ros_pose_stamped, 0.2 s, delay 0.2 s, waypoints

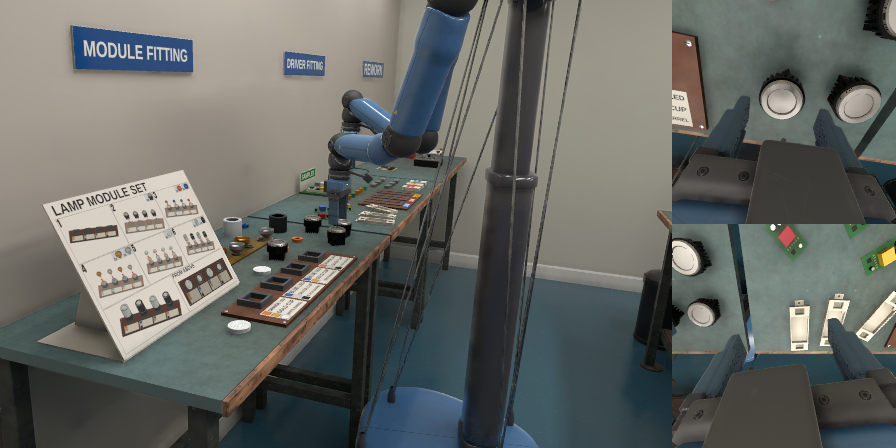R 357 -431 1003, 0 0 -100, 0 -100 0, 94. L 355 -159 883, 0 1 -100, -18 -98 -1, 74. Base. Camera 134 1548 1314, 13 -96 -25, -99 -14 4
right_pose: {position: {x: 0.3571, y: -0.4311, z: 1.0034}, orientation: {x: -1.000, y: 0.000, z: 0.000, w: 0.000}}
right_gripper: {position: 0.0940}
left_pose: {position: {x: 0.3552, y: -0.1588, z: 0.8831}, orientation: {x: -0.996, y: 0.093, z: 0.000, w: 0.003}}
left_gripper: {position: 0.0740}
base: {forward: 0.0000, left: 0.0000, turn_left: 0.000}

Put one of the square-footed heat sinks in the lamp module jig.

right_pose: {position: {x: 0.3572, y: -0.4310, z: 1.0032}, orientation: {x: -1.000, y: 0.000, z: 0.000, w: 0.000}}
left_pose: {position: {x: 0.3569, y: -0.1565, z: 0.8571}, orientation: {x: -0.996, y: 0.089, z: 0.001, w: 0.001}}
base: {forward: -0.0002, left: -0.0002, turn_left: 0.000}
